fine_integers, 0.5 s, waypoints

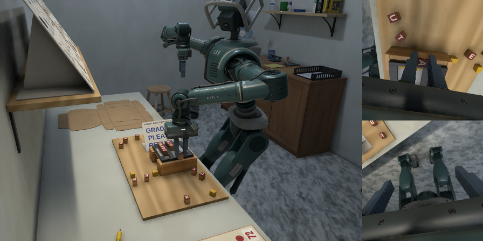R 272 -50 290, 0 0 -100, 0 -100 0, 110. L 314 471 110, 0 0 -100, 98 22 0, 19. Base. Camera 386 1398 628, -7 -92 -39, -100 7 1
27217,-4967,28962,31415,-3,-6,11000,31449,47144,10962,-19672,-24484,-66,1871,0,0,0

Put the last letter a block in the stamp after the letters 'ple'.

27225,-4976,28972,31420,-2,-6,11000,33681,39129,11499,-18619,-25344,-21,886,-2,-2,0
